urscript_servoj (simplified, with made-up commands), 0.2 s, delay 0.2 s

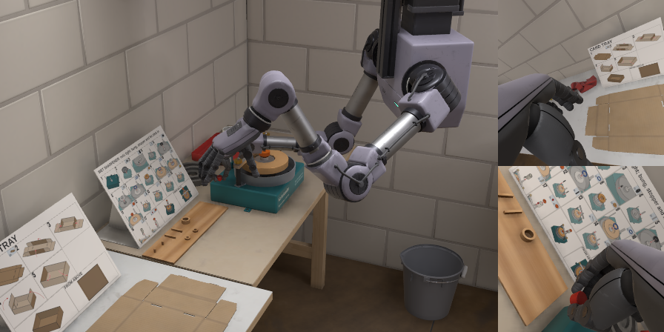R joints 17 5 80 -12 -62 8, 569 -364 132, -6 -20 -98, 99 -17 -2, 12, tips 15 33 124, 22 61 125, 5 60 125, -12 42 56, -28 39 51. L joints 54 27 96 28 -112 3, 593 425 527, 0 0 -100, -100 0 0, 96, tips 15 12 123, 26 -105 124, 5 -106 125, -16 -106 122, -40 -102 103. Torso joints 663. Base. Camera 699 1799 1202, -10 -90 -43, -99 11 -1
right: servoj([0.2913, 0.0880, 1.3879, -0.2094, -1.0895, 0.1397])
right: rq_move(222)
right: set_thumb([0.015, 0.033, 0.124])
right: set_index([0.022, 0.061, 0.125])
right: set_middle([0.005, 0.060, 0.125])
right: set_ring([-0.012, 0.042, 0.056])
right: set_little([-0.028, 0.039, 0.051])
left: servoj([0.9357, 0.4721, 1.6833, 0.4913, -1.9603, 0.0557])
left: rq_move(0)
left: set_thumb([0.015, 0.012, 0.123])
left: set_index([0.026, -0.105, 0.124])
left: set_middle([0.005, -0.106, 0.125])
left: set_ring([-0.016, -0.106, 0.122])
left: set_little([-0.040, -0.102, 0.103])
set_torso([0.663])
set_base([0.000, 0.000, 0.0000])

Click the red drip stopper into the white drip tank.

right: servoj([0.2452, 0.3111, 1.6974, 0.1522, -1.2944, -0.0550])
right: rq_move(255)
right: set_thumb([0.017, 0.047, 0.120])
right: set_index([0.021, 0.053, 0.123])
right: set_middle([0.005, 0.054, 0.122])
right: set_little([-0.027, 0.040, 0.051])
left: servoj([0.9344, 0.4717, 1.6853, 0.4908, -1.9611, 0.0564])
set_base([0.000, 0.000, 0.0001])
